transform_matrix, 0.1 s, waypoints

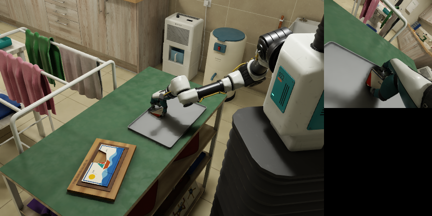R 330 -508 18, 1 0 -100, 63 -77 0, 27, tips 15 18 124, 15 77 125, 7 44 71, -9 40 63, -21 39 57. Base. Camera 521 627 909, -14 -78 -60, -99 15 4
matrix: 0.774 0.633 0.005 0.330 0.633 -0.774 0.000 -0.508 0.004 0.004 -1.000 0.018; gripper: 0.027; thumb: 0.015 0.018 0.124; index: 0.015 0.077 0.125; middle: 0.007 0.044 0.071; ring: -0.009 0.040 0.063; little: -0.021 0.039 0.057
base: 0.000 0.000 0.000

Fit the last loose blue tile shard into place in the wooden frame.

matrix: 0.770 0.638 0.001 0.330 0.638 -0.770 0.000 -0.508 0.001 0.000 -1.000 0.020; gripper: 0.012; thumb: 0.015 0.024 0.123; index: 0.016 0.071 0.125; middle: 0.007 0.044 0.067; ring: -0.009 0.040 0.059; little: -0.020 0.040 0.055
base: 0.000 0.000 0.001
